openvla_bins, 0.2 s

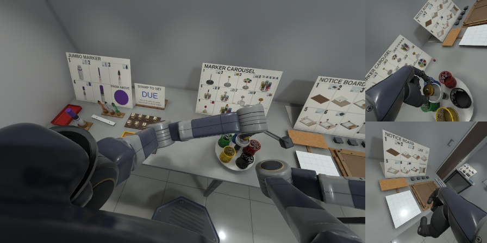R 587 172 404, 3 48 88, 90 -39 18, 22, tips 17 21 107, 17 72 108, 6 44 74, -10 40 66, -21 39 60. L 267 58 566, 0 59 81, -66 60 -44, 9, tips 3 -30 124, 26 -63 125, 6 -45 69, -10 -42 62, -21 -41 56. Base. Camera 681, 0 -59 -81

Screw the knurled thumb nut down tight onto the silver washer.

128 128 128 128 128 128 58 128 128 128 128 128 128 128 128 128 128 128 128 128 128 128 128 128 128 128 128 128 0 124 133 130 131 123 130 128 128 128 128 128 128 128 128 128 128 128 128
